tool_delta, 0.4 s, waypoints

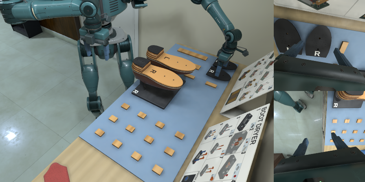R -170 506 743, 0 100 0, 93 0 -38, 78. L 478 726 920, 0 100 0, -63 0 -77, 104. Base. Camera 786, 0 70 72, 100 0 0

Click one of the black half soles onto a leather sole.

R500500500500500500499 L501499529500500501500 B500500500
